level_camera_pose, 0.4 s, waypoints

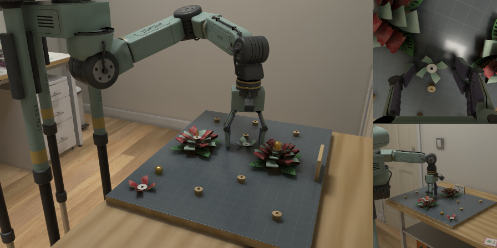R 159 409 864, 0 100 0, -99 0 10, 77. Base. Camera 449, 0 39 92, 100 0 0
R540602466500600500401500510077 B500500500

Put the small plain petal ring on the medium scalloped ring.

R540598464500600500400500491077
